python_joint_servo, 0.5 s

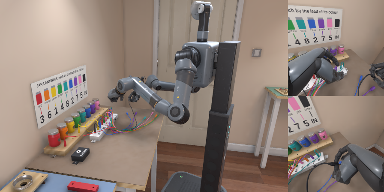R joints 13 16 -52 108 0 -64 101, 495 91 109, 4 70 -71, 91 -32 -26, 0, tips 16 35 107, 25 56 109, 6 45 63, -13 42 57. L joints -13 33 -1 130 40 -61 45, 500 248 174, 14 -58 -80, -97 -24 0, 9, tips 24 -26 124, 25 -67 125, 6 -35 75, -12 -33 68. Torso joints 727. Base. Camera -282 1255 617, 48 -82 -31, -86 -50 1
right.servo_j([0.223, 0.275, -0.906, 1.891, -0.004, -1.112, 1.762])
right.gripper.move(0.000)
right.move_thumb(0.016, 0.035, 0.107)
right.move_index(0.025, 0.056, 0.109)
right.move_middle(0.006, 0.045, 0.063)
right.move_ring(-0.013, 0.042, 0.057)
left.servo_j([-0.231, 0.571, -0.012, 2.270, 0.692, -1.062, 0.787])
left.gripper.move(0.009)
left.move_thumb(0.024, -0.026, 0.124)
left.move_index(0.025, -0.067, 0.125)
left.move_middle(0.006, -0.035, 0.075)
left.move_ring(-0.012, -0.033, 0.068)
torso.move(0.727)
base.move(0.000, 0.000, 0.000)

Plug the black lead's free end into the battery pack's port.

right.servo_j([0.221, 0.276, -0.907, 1.892, -0.007, -1.110, 1.762])
right.move_thumb(0.018, 0.042, 0.104)
right.move_index(0.025, 0.050, 0.105)
right.move_middle(0.006, 0.045, 0.064)
left.servo_j([-0.205, 0.515, -0.168, 2.247, 0.805, -0.914, 0.619])
left.move_thumb(0.024, -0.025, 0.124)
left.move_index(0.025, -0.068, 0.125)
left.move_ring(-0.013, -0.033, 0.068)
